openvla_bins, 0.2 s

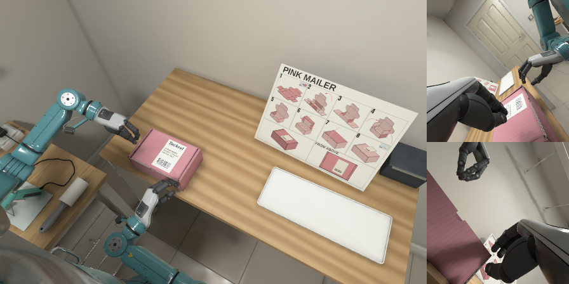R -136 153 860, 66 -26 71, 19 -85 -49, 21, tips 14 29 124, 21 65 125, 4 65 125. L -271 -8 890, 46 59 66, -84 3 55, 0, tips 14 -43 124, 21 -51 126, 4 -50 126. Base. Camera 873, -6 -55 -83

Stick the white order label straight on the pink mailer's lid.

154 129 111 128 128 128 57 128 128 128 128 128 128 128 128 128 104 112 129 128 128 128 1 128 128 128 128 128 128 128 128 128 128 128 128
